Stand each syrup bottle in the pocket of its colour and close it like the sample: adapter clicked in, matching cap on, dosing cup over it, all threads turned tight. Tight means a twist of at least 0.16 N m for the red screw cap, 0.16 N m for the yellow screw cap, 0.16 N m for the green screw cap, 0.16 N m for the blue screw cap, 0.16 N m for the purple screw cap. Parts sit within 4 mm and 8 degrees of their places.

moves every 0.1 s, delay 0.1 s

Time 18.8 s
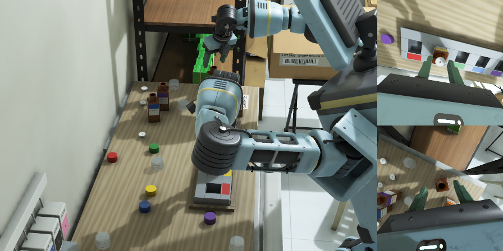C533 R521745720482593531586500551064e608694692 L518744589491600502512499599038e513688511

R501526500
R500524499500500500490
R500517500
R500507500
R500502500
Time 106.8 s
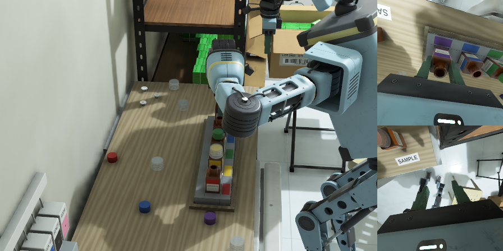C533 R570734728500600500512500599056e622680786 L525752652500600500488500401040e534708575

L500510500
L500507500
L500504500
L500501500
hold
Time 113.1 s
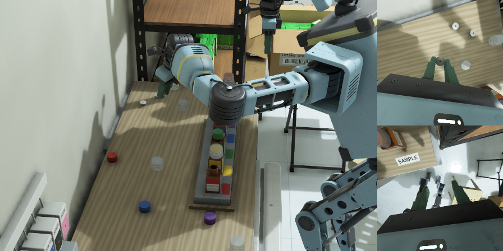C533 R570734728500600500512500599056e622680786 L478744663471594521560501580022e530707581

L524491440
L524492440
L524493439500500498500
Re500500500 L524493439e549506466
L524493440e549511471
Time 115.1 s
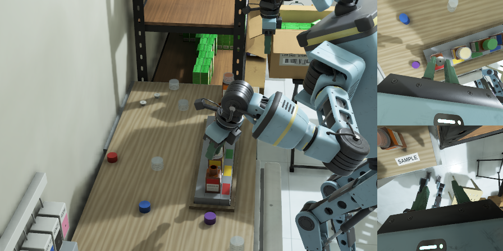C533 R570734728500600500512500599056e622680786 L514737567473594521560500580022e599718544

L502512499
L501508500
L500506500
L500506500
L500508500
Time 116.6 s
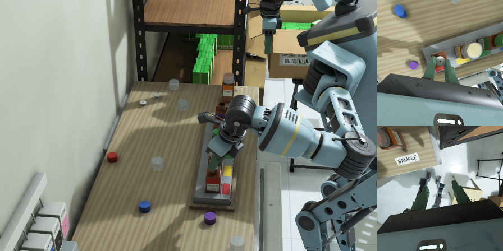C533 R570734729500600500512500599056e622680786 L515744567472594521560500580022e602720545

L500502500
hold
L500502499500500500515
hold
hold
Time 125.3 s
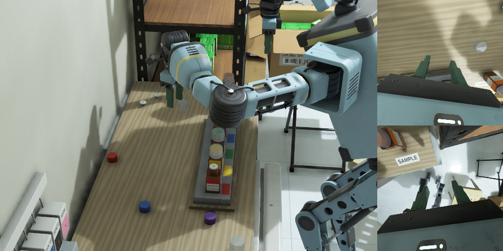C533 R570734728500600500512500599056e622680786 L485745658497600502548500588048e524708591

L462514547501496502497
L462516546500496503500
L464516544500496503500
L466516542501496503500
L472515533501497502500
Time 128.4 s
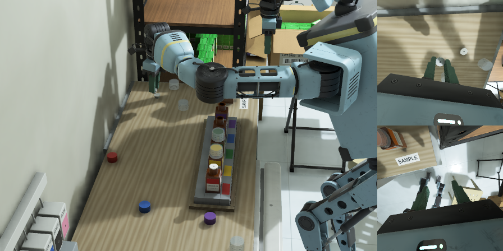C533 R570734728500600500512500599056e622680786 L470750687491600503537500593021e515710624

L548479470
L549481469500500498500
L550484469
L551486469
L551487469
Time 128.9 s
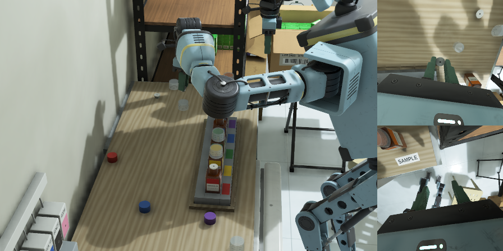C533 R570734728500600500512500599056e622680786 L496739670491600504537500593021e520707599

L550489469e519493464
L548491470
L540494475
L529497482
L515499491
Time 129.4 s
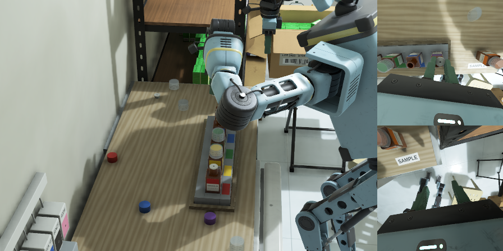C533 R570734728500600500512500599056e622680786 L522734653491600503538500593021e531705578

hold
L501500500
hold
hold
L504507498
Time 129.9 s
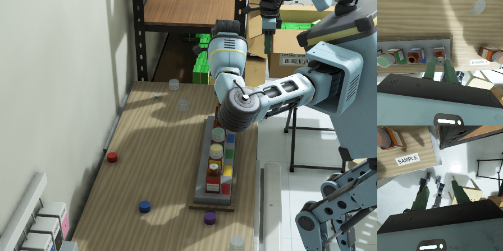C533 R570734728500600500512500599056e622680786 L523734652492600503537500593021e532705578

L508514497
L507515497
L503512499
L501509499
L500506500
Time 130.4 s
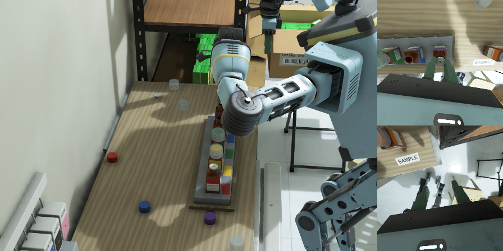C533 R570734728500600500512500599056e622680786 L525741651492600503537500593021e534707575

L500506500
L500508500
L501510500
L501512500
L501514500
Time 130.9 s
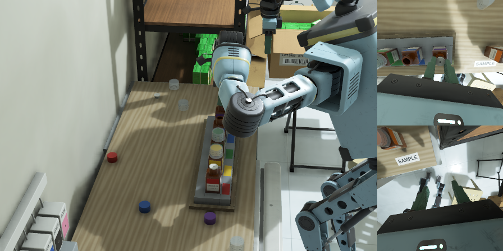C533 R571734728500600500512500599056e622680786 L525743651491600503537500593021e534707574

L500516500
L501513499
hold
L500508499
L500502500
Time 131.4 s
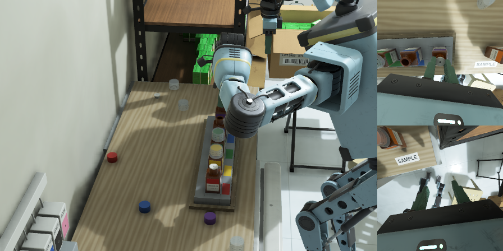C533 R571734728500600500512500599056e622680786 L525744651490599504537500593021e535707574

L500501500
hold
L501501499
hold
L500501500500500499516
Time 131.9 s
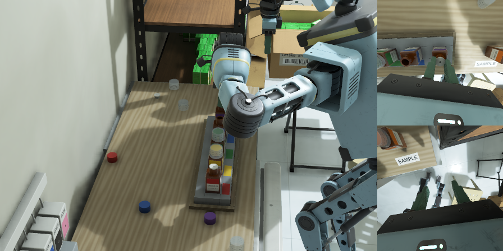C533 R570734728500600500512500599056e622680786 L525744651491600503537500593021e535707574

hold
hold
hold
L500499500
L495492498
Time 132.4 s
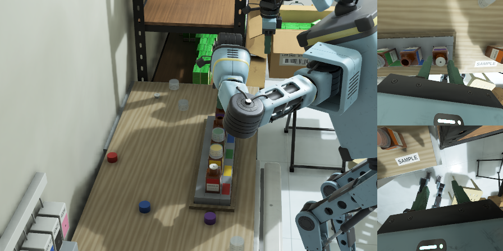C533 R570734728500600500512500599056e622680786 L525744651492600503537500593037e535707574

L488484495500499501500
L471487487500497501500
L452494478500495502505
L442501473500495502500
L439507472501495502509
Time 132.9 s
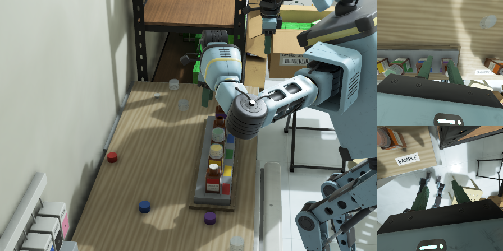C533 R570734728500600500512500599056e622680786 L509739645490599503532500595042e536707572

L439510472501495502500
L440512472500495503504
L440514473499495503500
L440515473500495503504e489501511
L440516473500495503500e487500515
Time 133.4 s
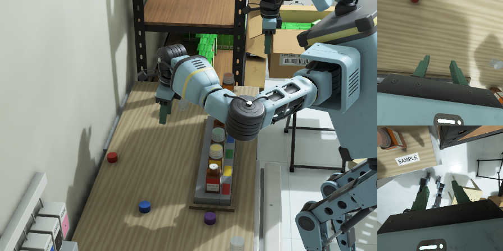C533 R570734728500600500512500599056e622680786 L476746630487599503523500597054e536709573

L440516473500495503500
L444518475500495503500
L449518477499496503500
L456516480499496503500
L465515484500497502500
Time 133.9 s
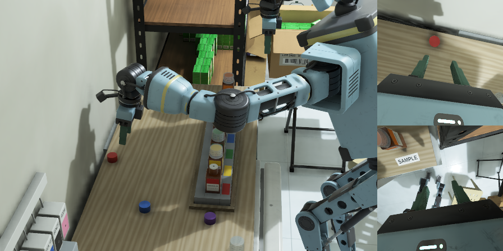C533 R570734728500600500512500599056e622680786 L446755617484599503515500599054e527710585

L477511490500498502500
L490505496
L497501499
hold
hold
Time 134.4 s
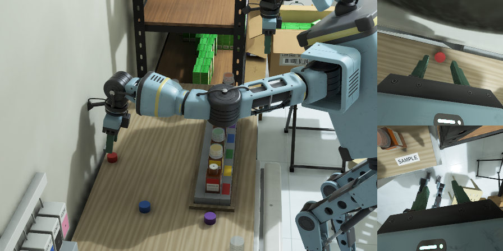C533 R570734728500600500512500599056e622680786 L438759614482598503512500599054e522712594

hold
hold
L499500501
hold
hold
hold
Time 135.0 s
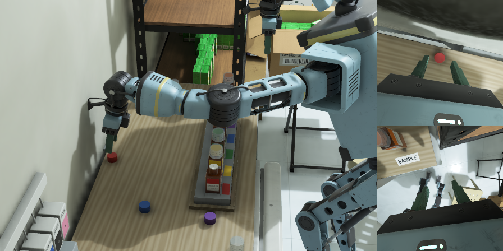C533 R570734728500600500512500599056e622680786 L437759614482598502512500599054e522712594

L500511500
L500522500500500500495
L500526500
L500524500500500500489
L501517500
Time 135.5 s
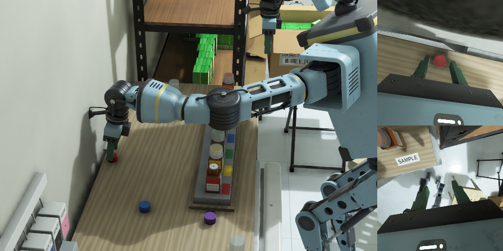C533 R570734728500600500512500599056e622680786 L437769614482598502512500599043e522715594

L500508500
L500502500
hold
hold
L500500500500500500482
hold
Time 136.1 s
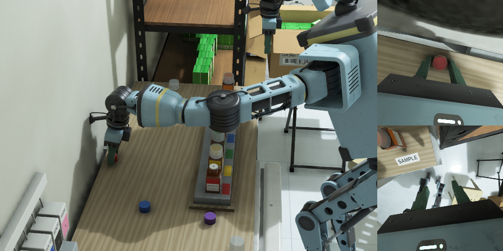C533 R570734728500600500512500599056e622680786 L437771614482598502512500599043e523716594

hold
hold
hold
L500500500500500500493
L500500500500500500504
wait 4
L502486498500493500500e501491496
L507472495500485500500
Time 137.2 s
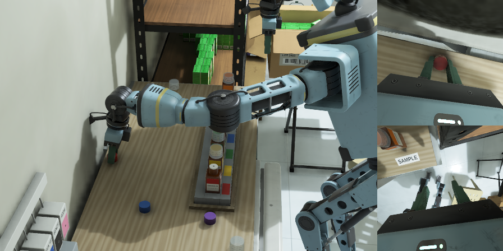C533 R570734728500600500512500599056e622680786 L437769614482598501508500600031e523715594

L521464487500474500500
L535462479500465500500
L545464472500460500500
L551470469501458500500
L555475468501457500500
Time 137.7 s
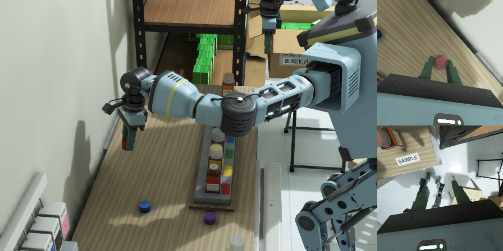C533 R570734728500600500512500599056e622680786 L454751603483598491453500588031e531710579

L557479467500457499500
L558482466500458499500
L558484467500458499500e538497470
L559485467500457499500e540499474
L559487467501457499500e543495476
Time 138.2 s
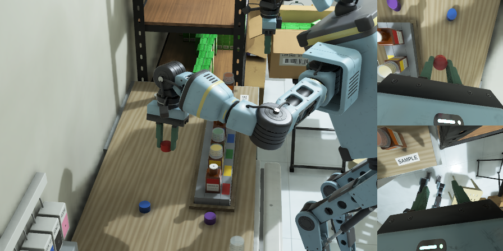C533 R570734728500600500512500599056e622680786 L485740584494598482404499526031e551706559

L559489467501458499500e551483477
L558490468500459499500e555473481
L548492474500466500500e549471488
L534495482500475500500e537473495
L518498490500486499500e520482499
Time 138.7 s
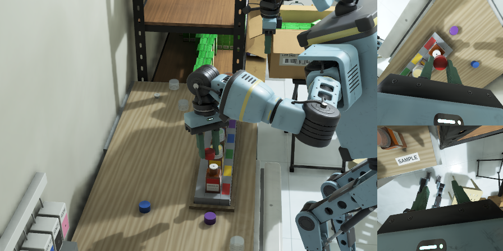C533 R571734728500600500512500599056e622680786 L513735567507598484410499456031e577697548

L506499497
hold
hold
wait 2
L497508502e499495501
L495516505e496490503
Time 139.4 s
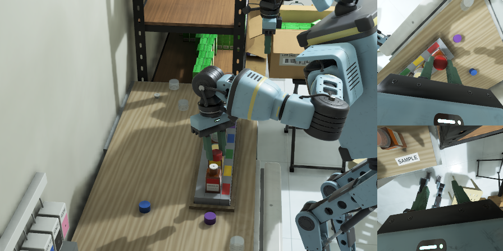C533 R570734728500600500512500599056e622680786 L516735566510598484414500449031e583692547

L496516504
L498512502
L500508501
L500506500
L500505500
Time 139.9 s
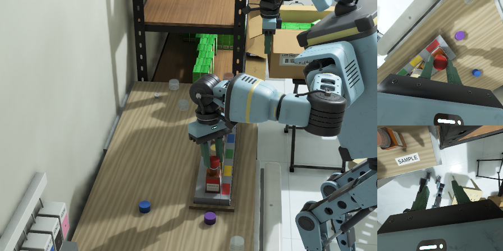C533 R570734728500600500512500599056e622680786 L515742567510598484414500449031e582690548

L500504500
L500504500
L500504500
L500504500
L500503500
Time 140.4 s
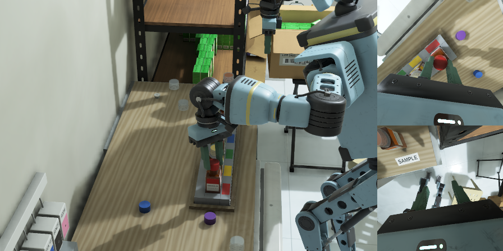C533 R570734728500600500512500599056e622680786 L514744567510598484414500449031e582690548

L500502500
hold
hold
L500501500500523500500
L500501500500546500500e513502497
L500501500501554500500
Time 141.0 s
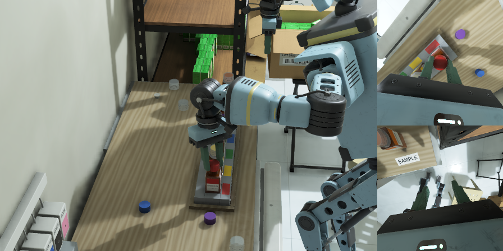C533 R570734728500600500512500599056e622680786 L514745567506598482404500471031e584690547

L500501500501555500500e518504497
L500501500500555500500
L500501501500554500500e520507497
L499501501501553499500
L499501501501552499500e515509498
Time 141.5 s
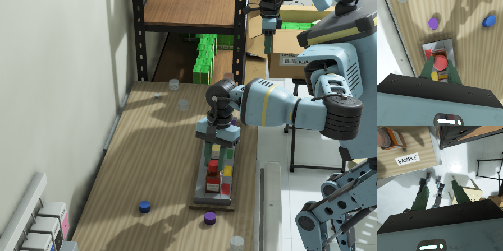C533 R570734728500600500512500599056e622680786 L515745567489598485420500560031e592692546

L500501501501551499500
L500501501501550500500e510512498
L500501501501550500500
L500502501500550499500e503512498
L500502501500550499500
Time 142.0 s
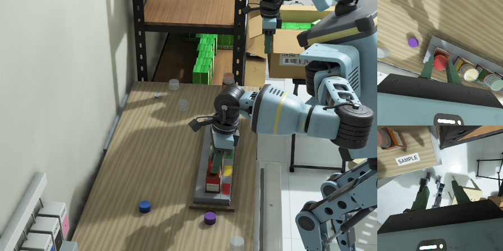C533 R570734728500600500512500599056e622680786 L514745567481598500504500600031e599697545

L500502501501551499500
L500502501501552499500e491511499
L500502501500554499500
L500502500500554499500
L500502500500554499500e483507500
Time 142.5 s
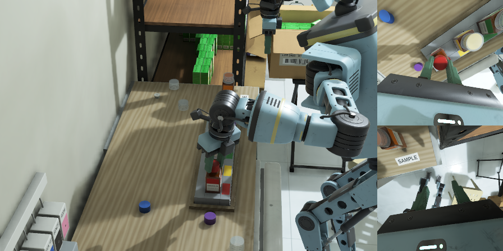C533 R570734728500600500512500599056e622680786 L514745567490598515586501552031e595703544

L500502500500555499500
L500502500500555499500
L501502500500555499500e482493503
L501501500499555499500e483484504
L501501500499554499500e486482504
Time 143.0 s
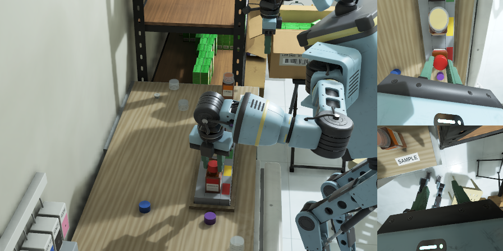C533 R570734728500600500512500599056e622680786 L514745567508598517588501452031e586703545

L500501499500554499500e488483504
L500501499500544499500
L500501500499522499500
L500501499499506500500
L500501499500501500500
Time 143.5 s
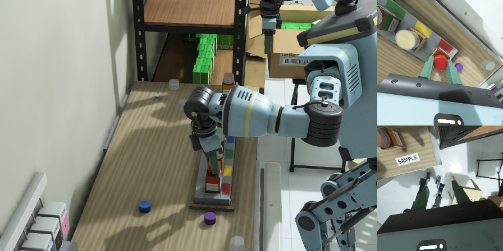C533 R570734728500600500512500599056e622680786 L514746567518598505526500403031e580697547

hold
hold
L500501499499499500515
hold
hold
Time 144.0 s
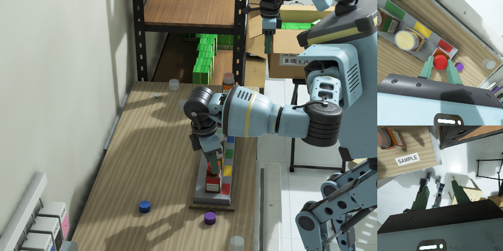C533 R570734728500600500512500599056e622680786 L514746567518598505525500403039e580697547

hold
L500500500499489501500
L500500501498466505500
L501500501496449507500
L501499500495445506500e519495498
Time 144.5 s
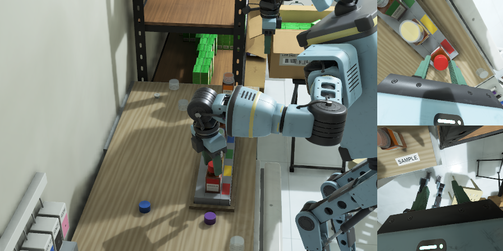C533 R570734728500600500512500599056e622680786 L514746567511599507556500417046e583696547

L500499500494445505500
L499500500493446503500
L500500500493447501500
L500500500496445501500e501492502
L500500500499443501500
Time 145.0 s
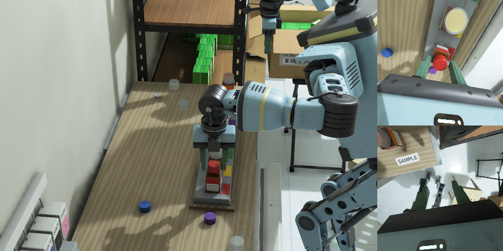C533 R570734728500600500512500599056e622680786 L515746567500600500598500517046e589690547

L500500500500442500500
L500500500500442500500e499492502
L500499500500442500500
L500499500500442500500
L500500500499443500500e500491503
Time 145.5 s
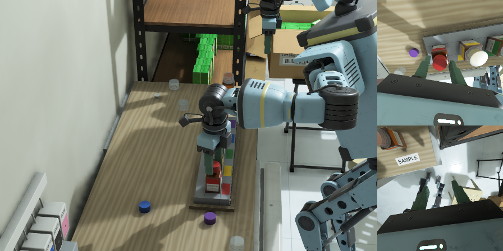C533 R570734728500600500512500599056e622680786 L514746567500600500528500596046e589684548

L500500499499443501500
L500500500500442501500
L500500500500442501500
L500500500500442500500e499489504
L501500500500442500500
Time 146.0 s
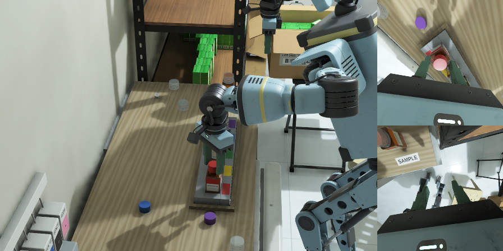C533 R570734728500600500512500599056e622680786 L514746567500600500435500576046e589679550

L500500499500442501500
L500500500500442501500
L500500500500442500500e498487506
L500500500500443500500
L500500500499443501500
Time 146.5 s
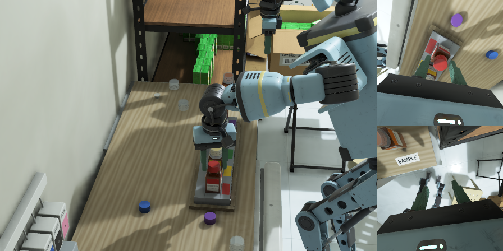C533 R570734728500600500512500599056e622680786 L514746567500600500403500476046e588672553

L501500500499448500479
L500499500500469500500
hold
L500500500500499500500
L500501500500506500500
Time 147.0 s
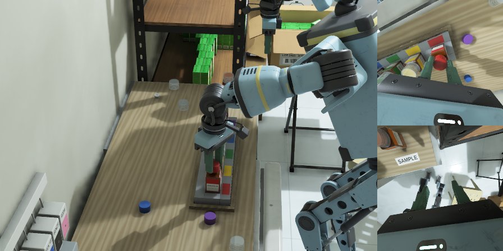C533 R570734728500600500512500599056e622680786 L514746567500600500434500425031e587666557

L500501500500527500493
L500501500500547500504e504517490
L500501500501555500500
L500501500501556499500
L500501501500557499500
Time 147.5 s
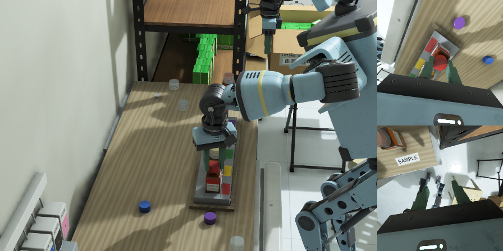C533 R570734728500600500512500599056e622680786 L514746567500600500401500486031e588671554

L500501501500557500500
L500501501501557499500e502516493
L500501501501557499500
L500501500501557499500
L501501500501557499500e501514495
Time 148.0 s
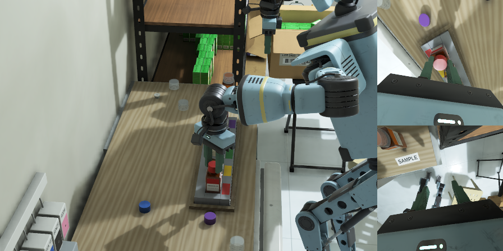C533 R570734728500600500512500599056e622680786 L514746567499600500442500581031e589679550

L501501500500557499500
L500501500500557499500
L500501500500557499500
L500501500500557499500e499512496
L501501500500556499500
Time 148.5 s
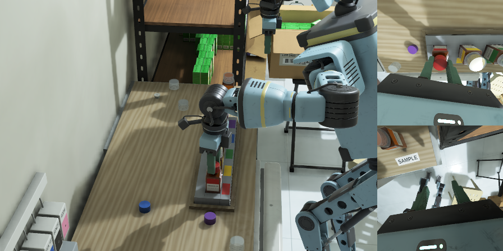C533 R570734728500600500512500599056e622680786 L514746567499600500545500589031e590685548

L500501500500556499500
L500501500500557499500e499509498
L500501500500557499500
L500501500500557499500
L501501500500557499500e499509498
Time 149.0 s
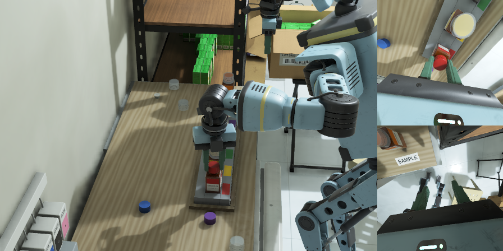C533 R570734728500600500512500599056e622680786 L514746567500600500600500502031e589690547

L501501500500557499500
L500501499500557499500
L500502499500557499500e499507499
L500502500500557499500
L500501500500557500500
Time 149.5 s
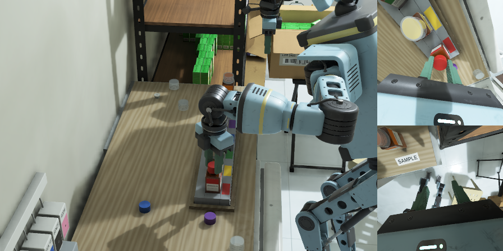C533 R570734728500600500512500599056e622680786 L514746567500600501548501413031e589694546

L500501500500551500500e500507499
L500501500500530500500
L500501500500510500500
hold
hold
